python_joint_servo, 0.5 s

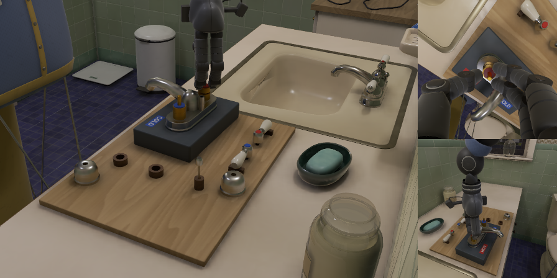R joints 136 0 -123 117 -42 28 -106, 568 143 121, 0 0 -100, 66 -75 0, 15, tips 0 -19 177, 15 18 178, -15 18 178. Torso joints 538. Camera 1051 -683 543, -42 74 -52, 86 51 3
arm.servo_j([2.374, 0.007, -2.154, 2.039, -0.725, 0.490, -1.858])
arm.gripper.move(0.015)
arm.move_thumb(0.000, -0.019, 0.177)
arm.move_index(0.015, 0.018, 0.178)
arm.move_middle(-0.015, 0.018, 0.178)
torso.move(0.538)

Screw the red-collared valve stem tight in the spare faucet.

arm.servo_j([2.408, -0.012, -2.192, 2.045, -0.663, 0.498, -2.265])
arm.move_thumb(0.000, -0.019, 0.176)
arm.move_middle(-0.015, 0.017, 0.178)
